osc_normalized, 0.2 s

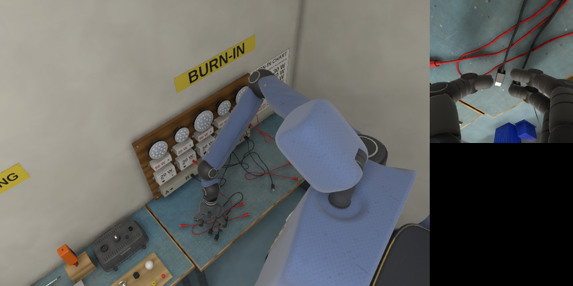R 563 -98 36, -4 20 -98, -88 -47 -6, 25, tips 0 -24 159, 15 23 160, -15 23 160. Base. Camera 8 395 1424, 47 -50 -73, -78 -61 -8

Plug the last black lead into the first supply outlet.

[0.057, -0.031, -0.017, -0.202, -0.053, 0.016, 0.67, 0.000, 0.000, 0.000, 0.000, 0.000, 0.000, 0.000, 0.000, 0.000, 0.000, 0.001, 0.003]
